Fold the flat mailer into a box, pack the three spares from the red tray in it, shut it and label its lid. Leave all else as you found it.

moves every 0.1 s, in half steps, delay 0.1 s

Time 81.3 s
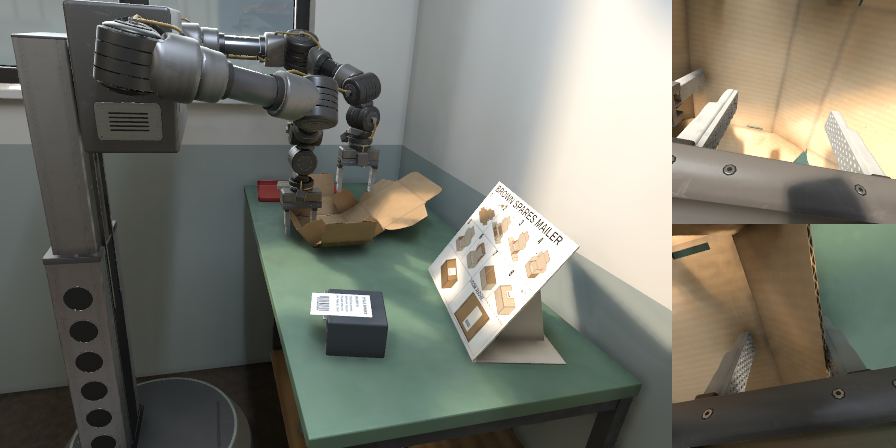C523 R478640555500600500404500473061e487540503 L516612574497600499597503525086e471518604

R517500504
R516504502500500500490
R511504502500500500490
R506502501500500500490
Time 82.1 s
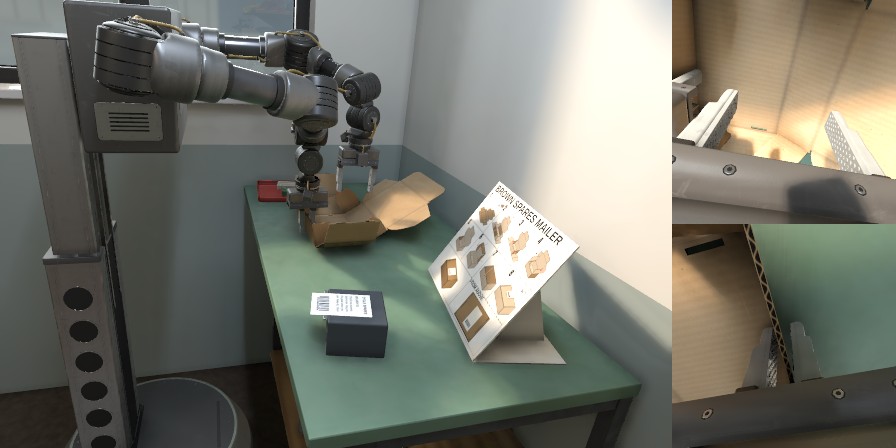C523 R482640556501600500404501472015e487539504 L516612574497600499597503525086e471518604

hold
R499500498501500502497
hold
R499500498501500502504
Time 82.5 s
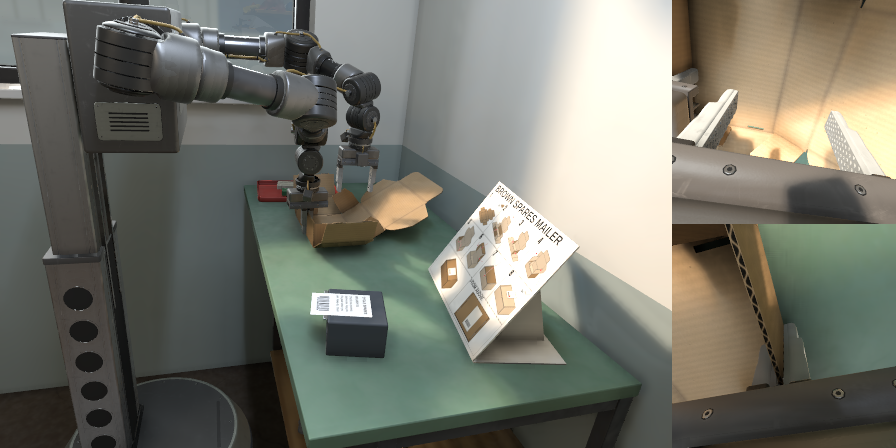C523 R483640556501600500404501472003e486539504 L516612574497600499597503525086e471518604

hold
R500500500500500500495
hold
hold
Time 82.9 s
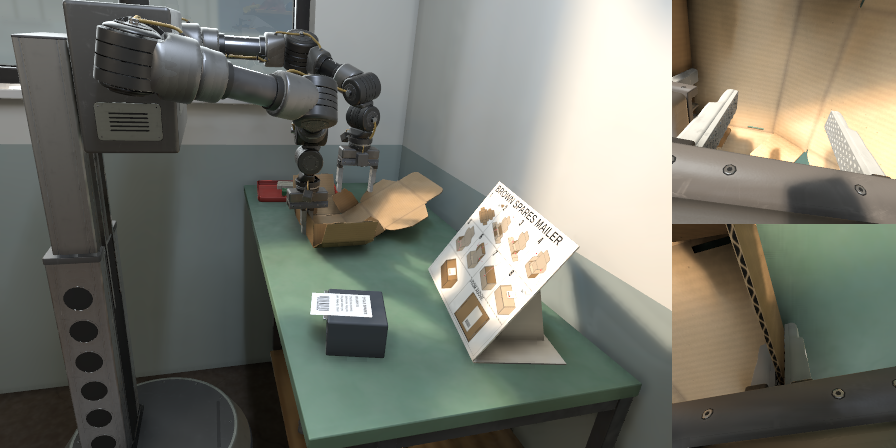C523 R482640556501600500404501472004e486539504 L516612574497600499597503525086e471518604

hold
R499500484
R501500457499502503500
R501502432
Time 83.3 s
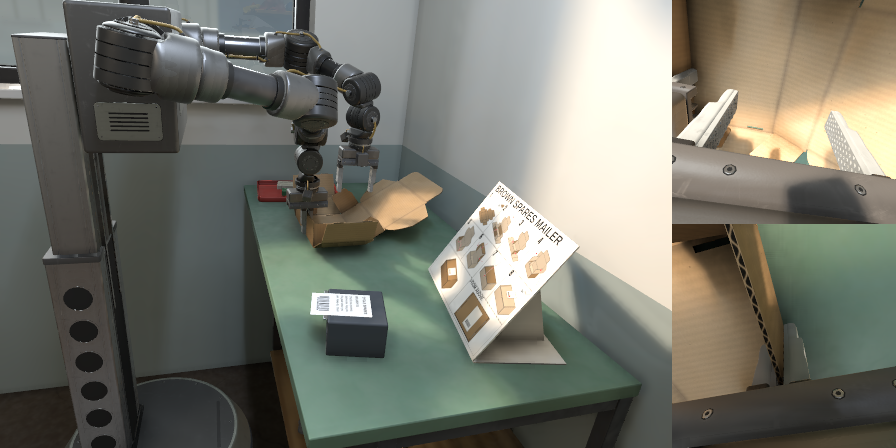C523 R482640554501600500404501472003e489539501 L516612574497600499597503525086e471518604

R503502420499504503500
R502502418e536494431 L500500493
R501500421 L497502485
R500500423499502503500 L496504479
